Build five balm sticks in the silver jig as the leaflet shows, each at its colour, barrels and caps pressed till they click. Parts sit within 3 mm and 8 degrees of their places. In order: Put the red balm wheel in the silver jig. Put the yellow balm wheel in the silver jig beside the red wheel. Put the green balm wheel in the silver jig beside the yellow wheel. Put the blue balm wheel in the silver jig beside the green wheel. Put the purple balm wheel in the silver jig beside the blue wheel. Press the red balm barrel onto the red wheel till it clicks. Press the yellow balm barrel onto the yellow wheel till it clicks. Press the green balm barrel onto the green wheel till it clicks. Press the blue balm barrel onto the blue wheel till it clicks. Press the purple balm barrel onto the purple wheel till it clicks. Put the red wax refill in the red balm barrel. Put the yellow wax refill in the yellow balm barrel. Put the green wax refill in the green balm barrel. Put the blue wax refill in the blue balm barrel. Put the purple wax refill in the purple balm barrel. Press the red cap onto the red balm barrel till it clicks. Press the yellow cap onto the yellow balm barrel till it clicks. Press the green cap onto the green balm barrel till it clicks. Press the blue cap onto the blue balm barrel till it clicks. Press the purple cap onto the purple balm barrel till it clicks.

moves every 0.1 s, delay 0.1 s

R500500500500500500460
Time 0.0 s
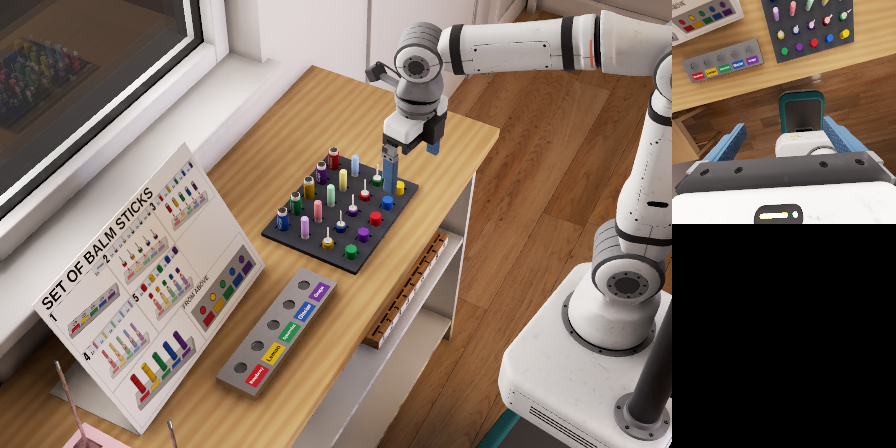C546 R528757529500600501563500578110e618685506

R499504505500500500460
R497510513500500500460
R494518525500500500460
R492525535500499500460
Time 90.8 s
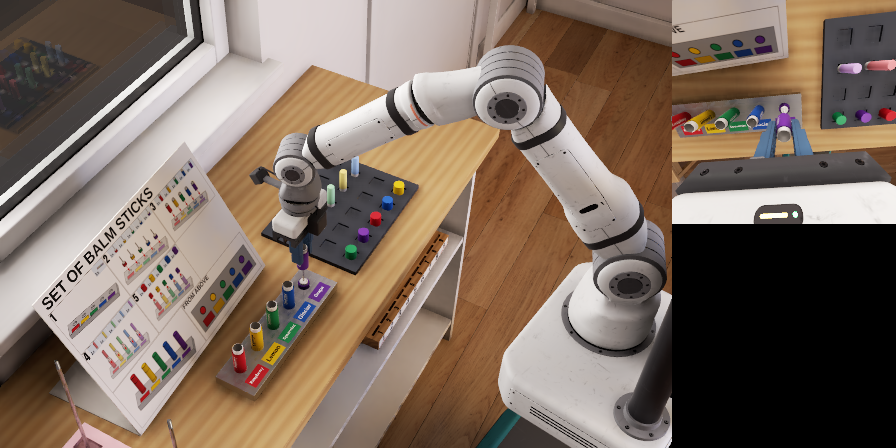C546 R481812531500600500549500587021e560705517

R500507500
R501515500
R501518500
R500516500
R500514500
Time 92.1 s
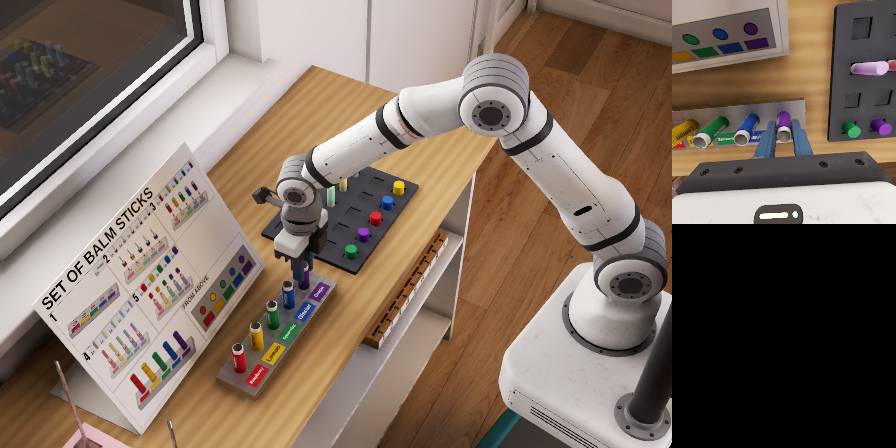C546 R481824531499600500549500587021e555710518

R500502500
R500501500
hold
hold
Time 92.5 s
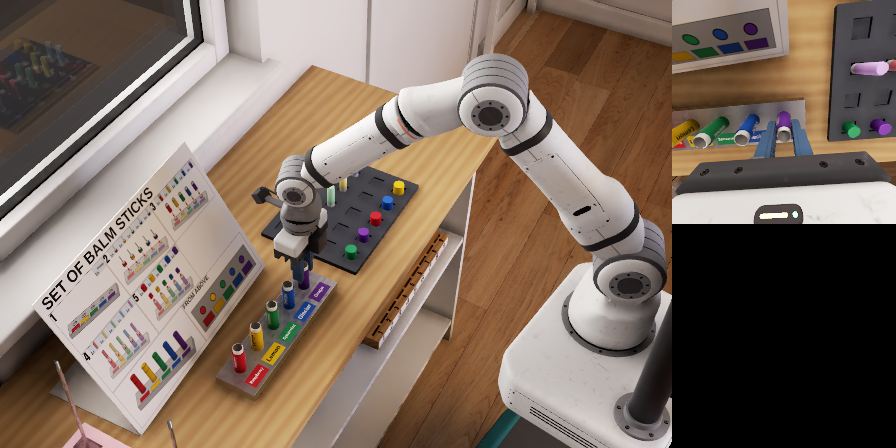C546 R481824531500600500549500587021e555710518

R501501500500500500512
hold
hold
R500501500
hold
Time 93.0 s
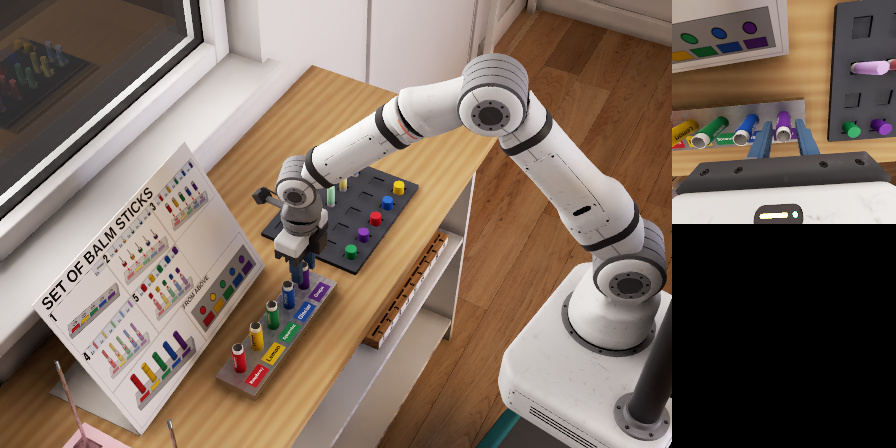C546 R481824531500600500549500587032e555710518

hold
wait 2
R500491500500500500497
R500480500
R500466500
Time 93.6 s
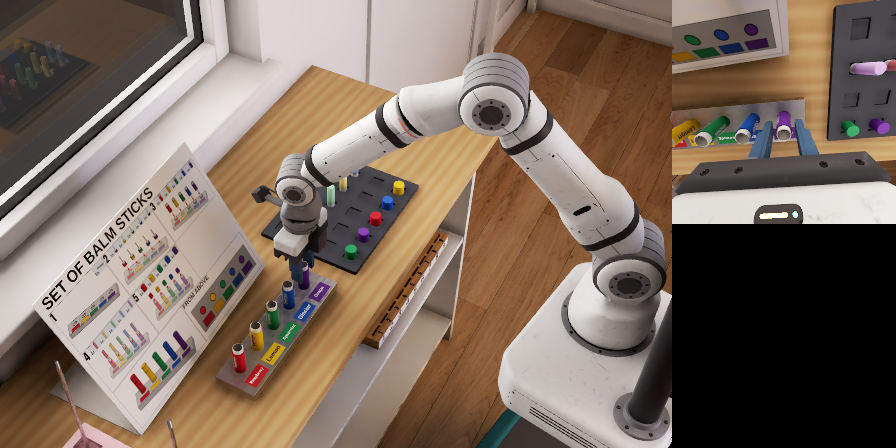C546 R481822531500600500549500587030e555709518

R501459504
R503461518
R505469533
R506483545500500499500
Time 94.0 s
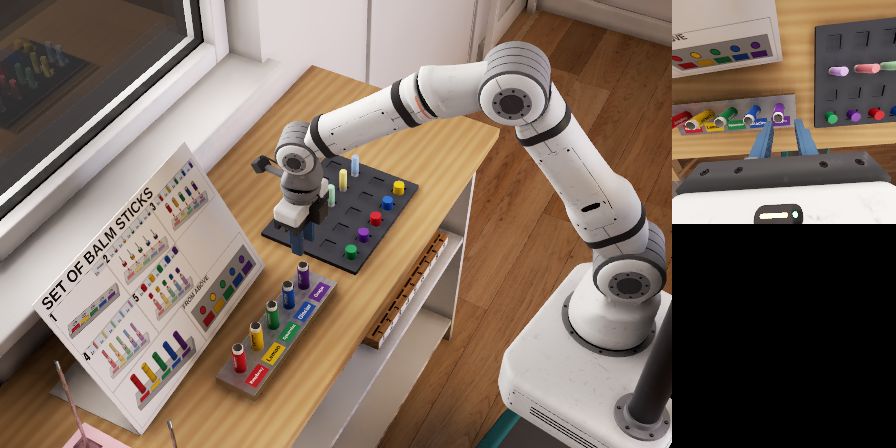C546 R482806536500600500549500587030e562704518

R507495550
R507504552500500499500
R508507551
R507511550
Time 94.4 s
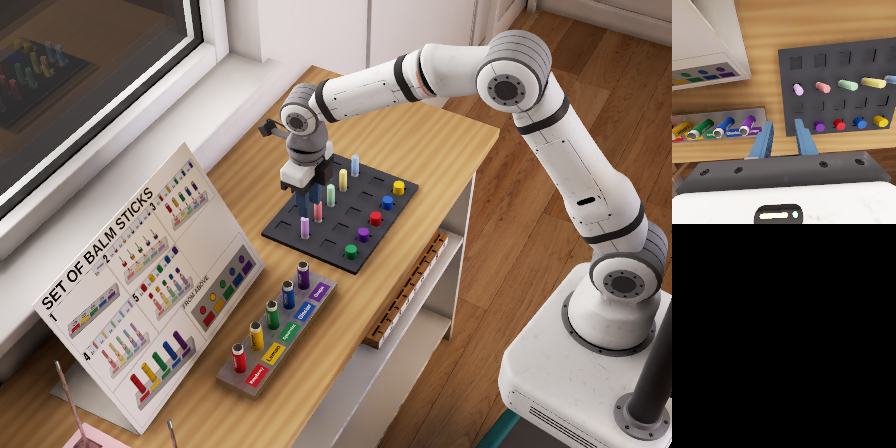C546 R485804557501600500549500587030e563705526

R507515547
R506521538
R504525527
R502525513
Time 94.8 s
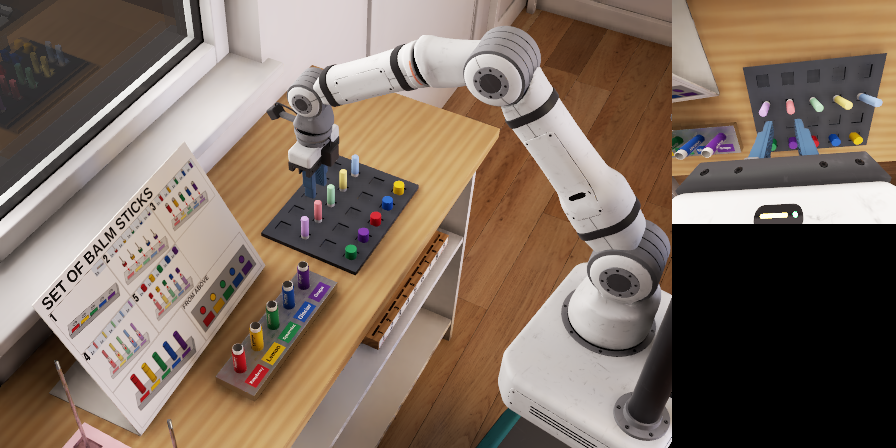C546 R487812575501600500549500587030e561710536

R501521504
R500514500
R500508500
R500504500
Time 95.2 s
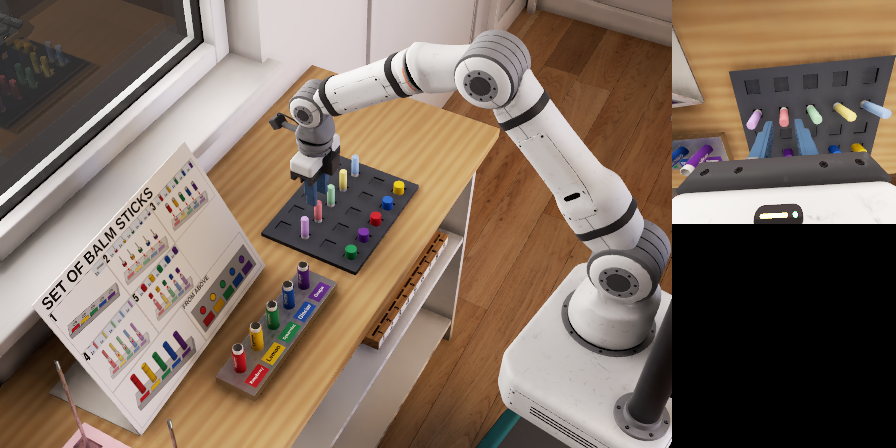C546 R487820577501600500549499587030e558714539

hold
hold
R500504499
R501508499
R501509500
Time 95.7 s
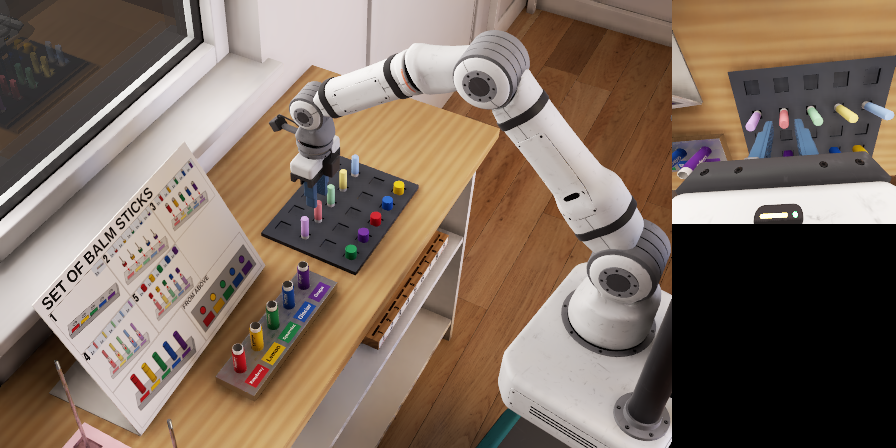C546 R487821577501600500549499587030e557714540

R500507500
R500504500
hold
hold
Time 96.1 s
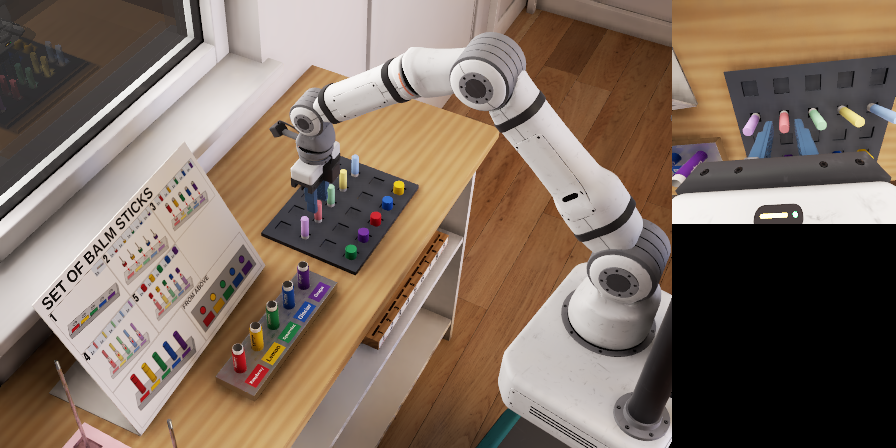C546 R487824577501600500549499587030e556715540

R500499500500500499481
hold
R500500500500500500500
hold
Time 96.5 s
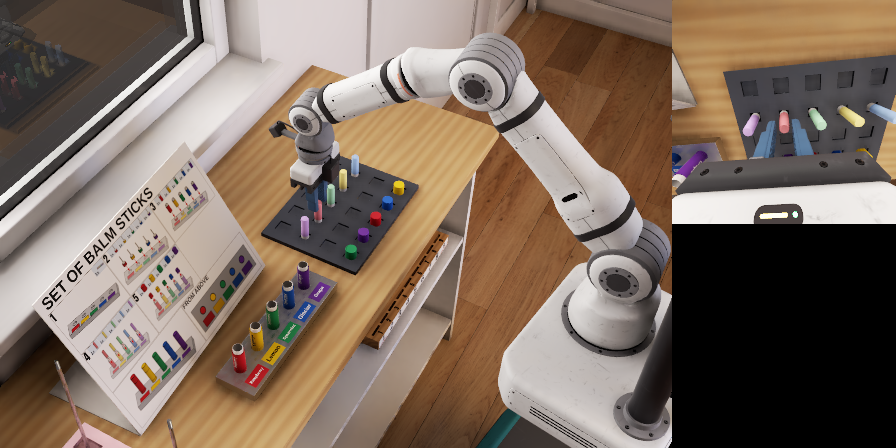C546 R487824577502600500549499587017e556716540

hold
R500500500500500500495
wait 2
R500489500
R500477498
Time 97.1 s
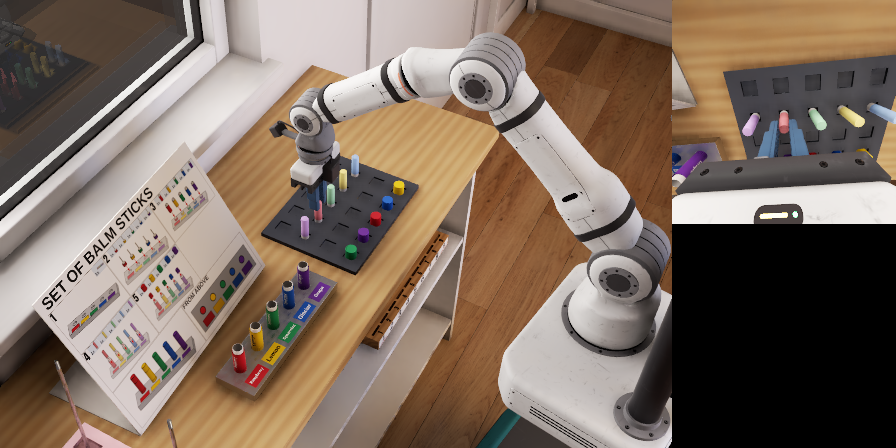C546 R487824577502600500549499587014e556716540

R497464491
R493459482
R488462468
R485471456
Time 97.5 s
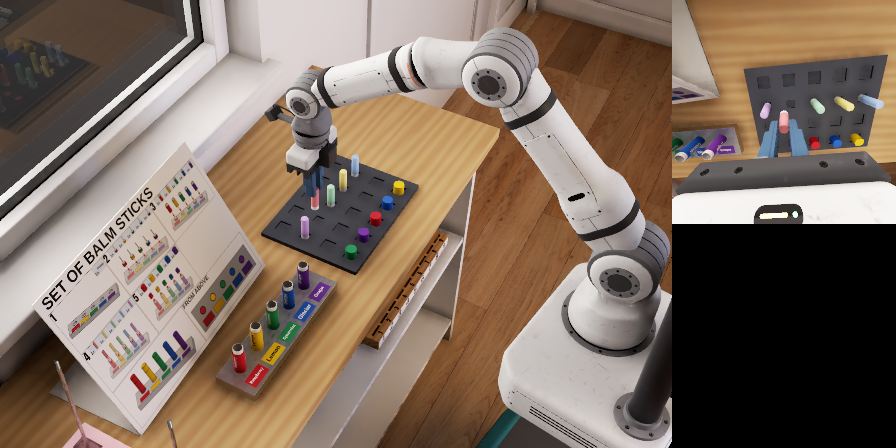C546 R486809572501600500549499587014e560711536

R481480449
R480486448
R480489447
R481491446499500501500
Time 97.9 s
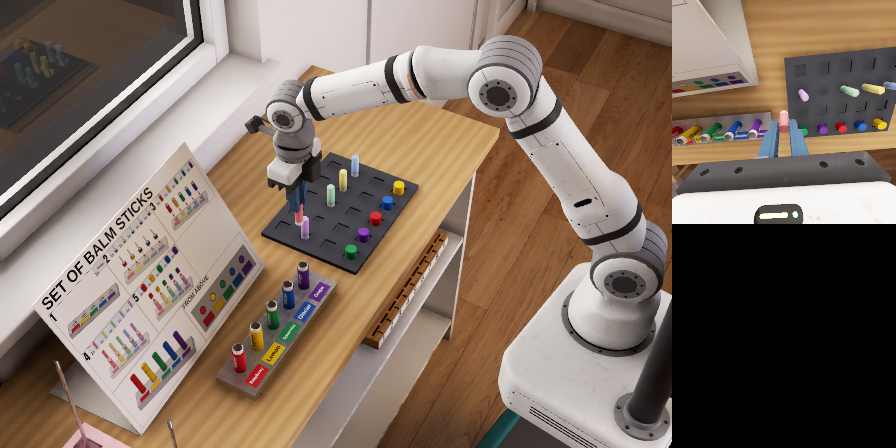C546 R478801551502600501549499587014e560707526

R481491446
R480491447
R480491446
R480492446
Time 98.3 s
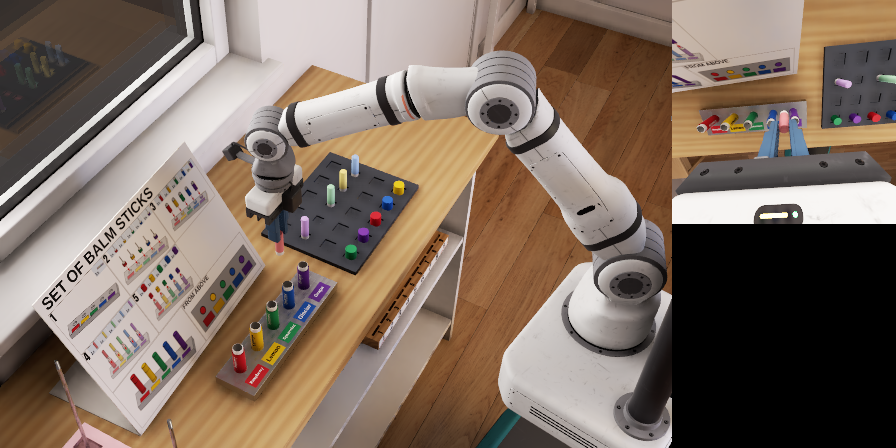C546 R470797528501600500549500587014e557707517

R480491446500500501500
R480491446
R480493446
R480497447
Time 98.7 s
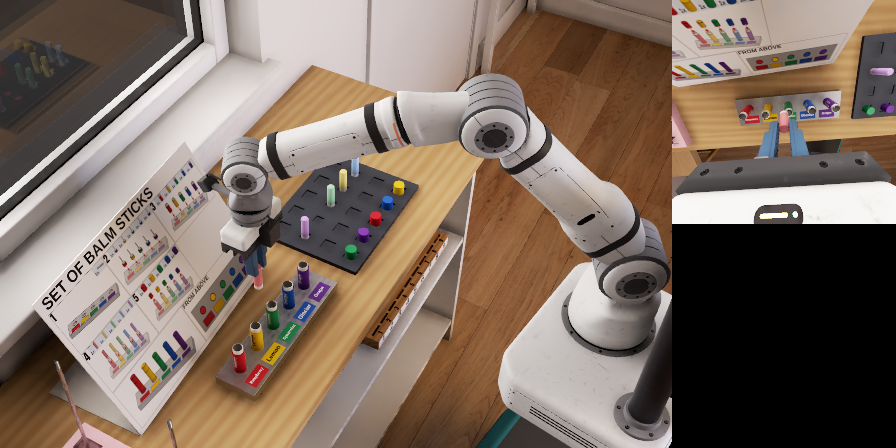C546 R462793505500600500549500587014e553710507

R482504451
R484510457
R490519473
R496524489
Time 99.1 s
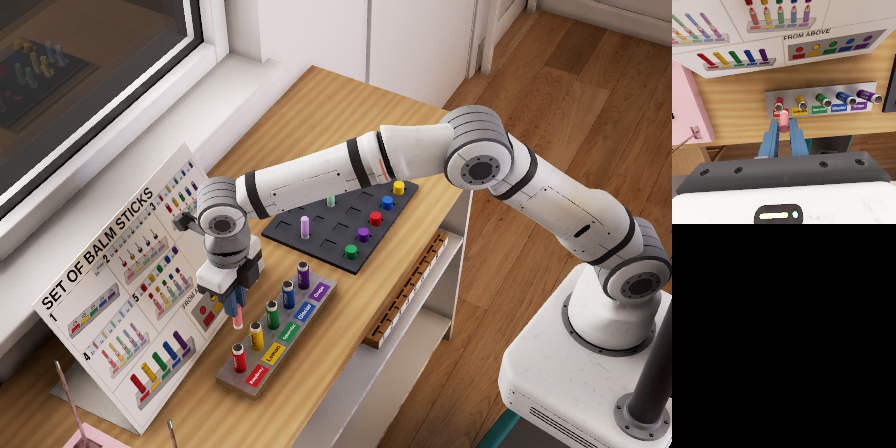C546 R455796485500600500549500587014e546717498

R500520499
R500512500
R500506500
R500502500
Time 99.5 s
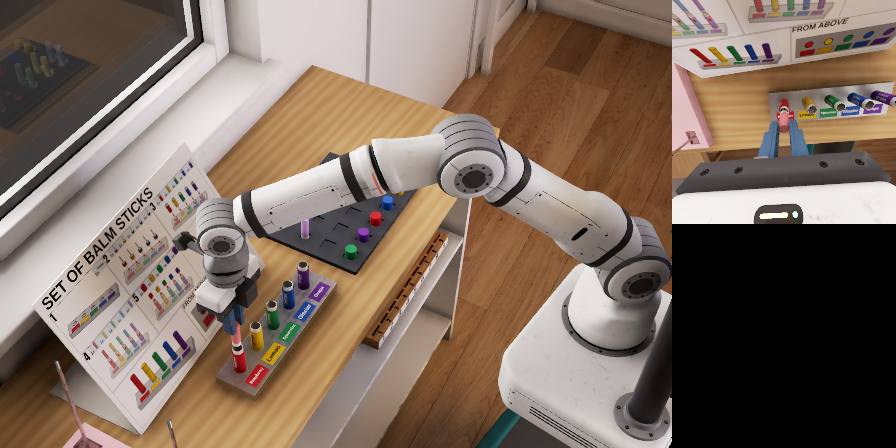C546 R455803484500600500549500587014e544720496

hold
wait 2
R501504500
R501509500
R501514500
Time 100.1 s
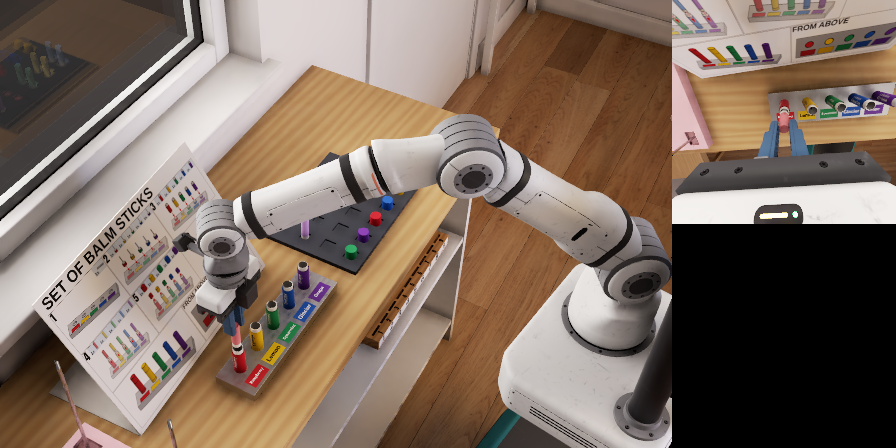C546 R455804484500600500549500587014e544720496

R500516500
R500517500
R500517501
R500515501
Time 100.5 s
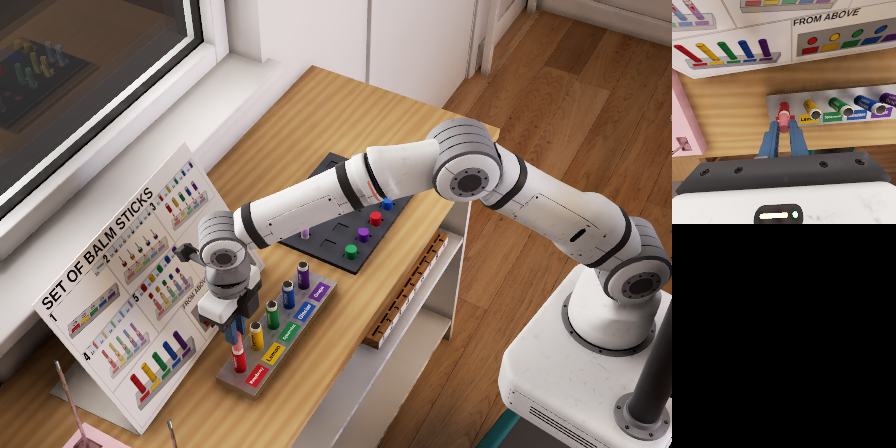C546 R455810484500600500549500587014e542722496

R501514500
R500511500
R500507500
hold
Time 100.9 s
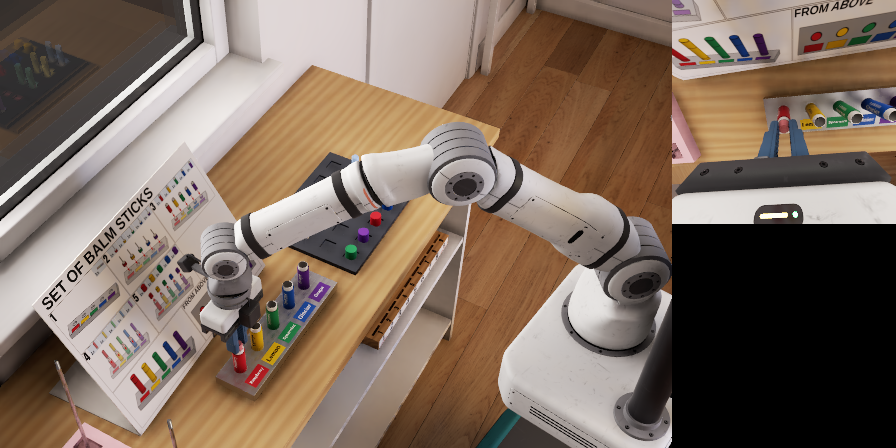C546 R455816484500600500549500587014e541724496

hold
hold
R500500500500500500513
hold
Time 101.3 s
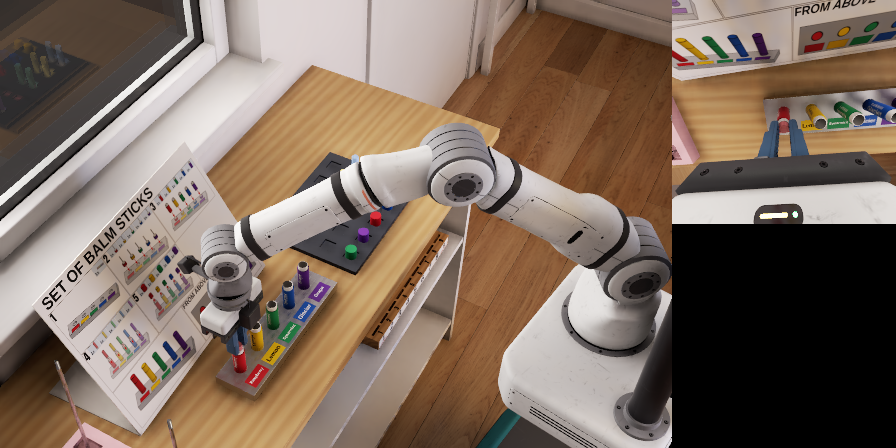C546 R455817484500600500549500587014e541724496

hold
hold
hold
hold
R500489500500500500503
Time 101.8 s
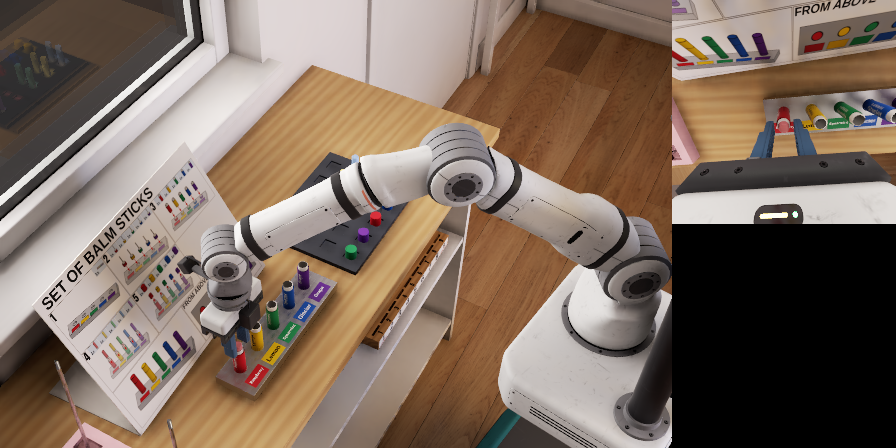C546 R455817484500600500549500587027e541724496

R501478502
R506469513
R511468527
R517474541
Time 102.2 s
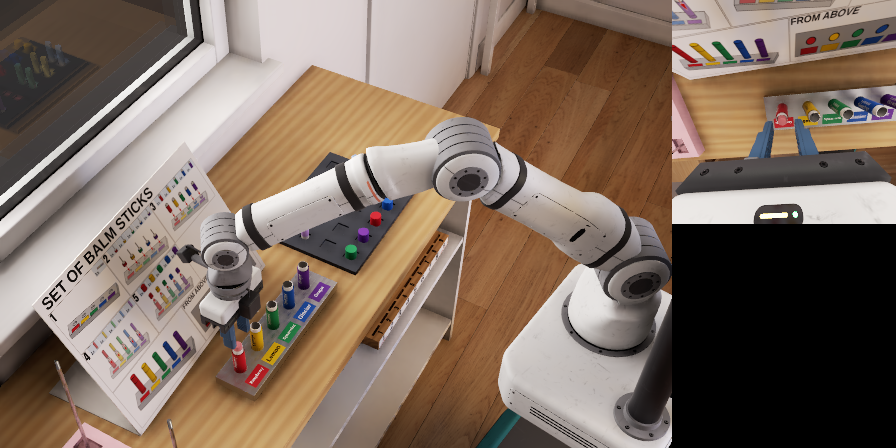C546 R456810486500600500549500587030e543721497

R520485548
R522495552
R522499553
R522501553
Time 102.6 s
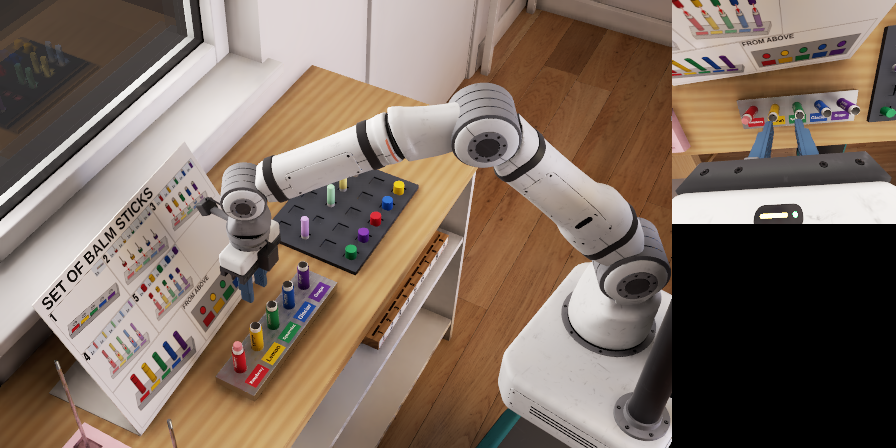C546 R463802505500600500549500587030e551712506

R522502553
R522503553
R522503553
R522502553
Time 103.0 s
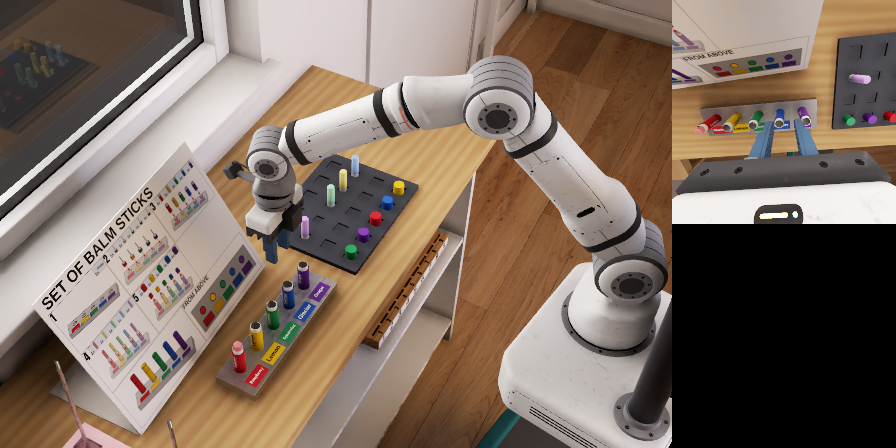C546 R472803528500600500549500587030e557708516

R522503553
R522502553
R522502553
R522502553
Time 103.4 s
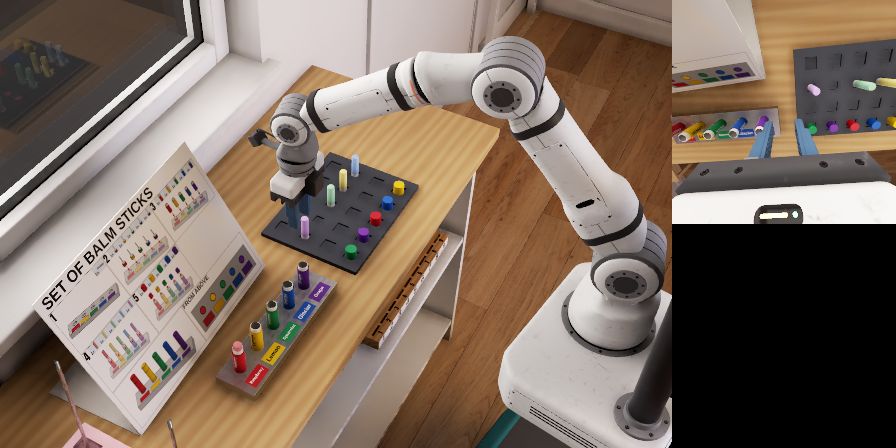C546 R481805551500600500549500587030e561706525

R522503553
R522503553
R521504553
R521506553501500500500
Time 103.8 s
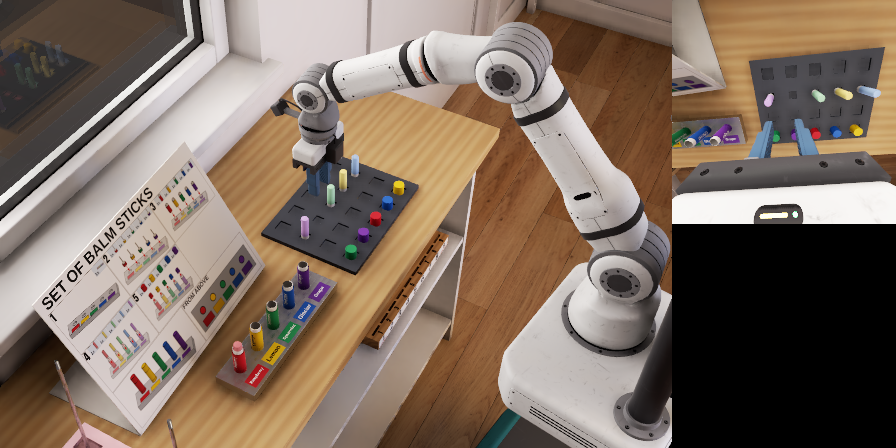C546 R490806573500600500549500587030e564707535

R521509551
R519515545
R515520536
R508524520
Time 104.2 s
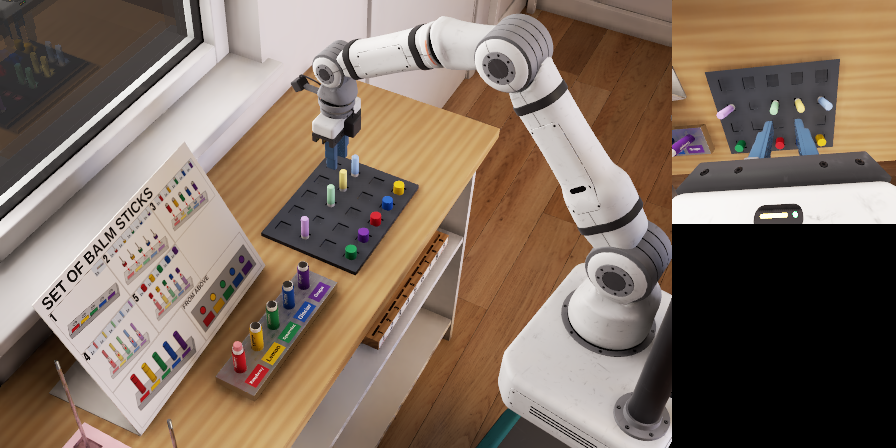C546 R498810594500600500549500587030e566710545

R503524507
R501517501
R501510500
R500504500
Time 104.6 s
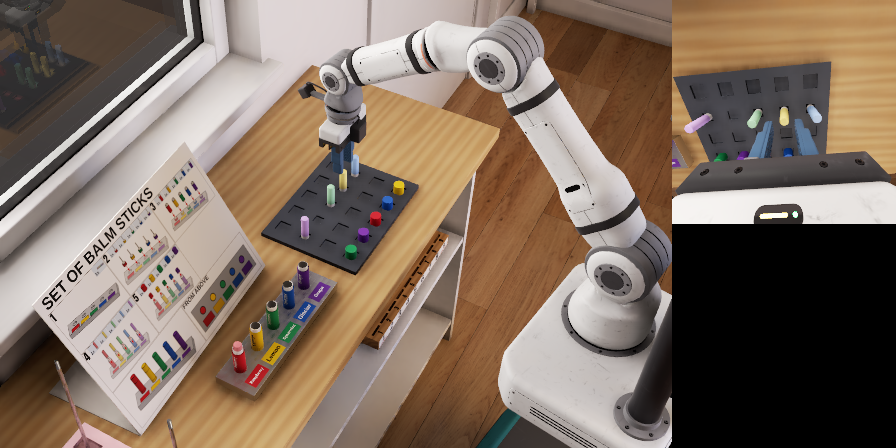C546 R500819600500600500549500587030e564714550

hold
hold
hold
R500504499
R500508499
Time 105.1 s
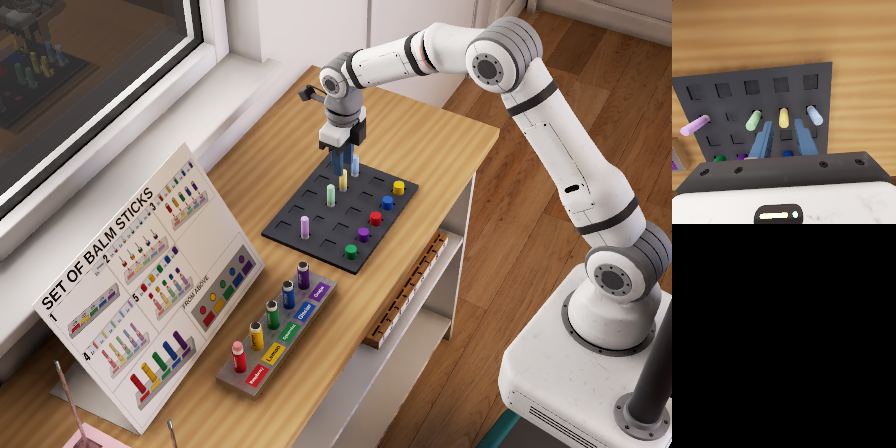C546 R500820600500600501549499587030e564715550

R500509499
R500507500
hold
hold
